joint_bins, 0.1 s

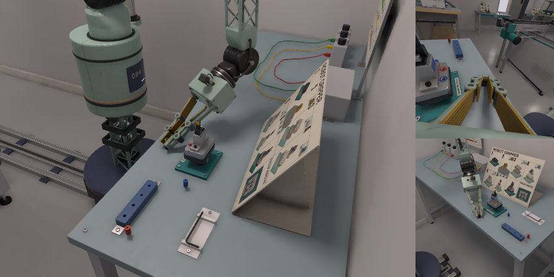R joints 13 53 122 -72 56 -6, 520 -383 29, -38 -72 -58, -89 46 0, 15. Torso joints 159. Camera 928 -1038 629, -31 73 -61, 91 41 2

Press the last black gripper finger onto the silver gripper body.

128 127 128 128 128 127 13 128
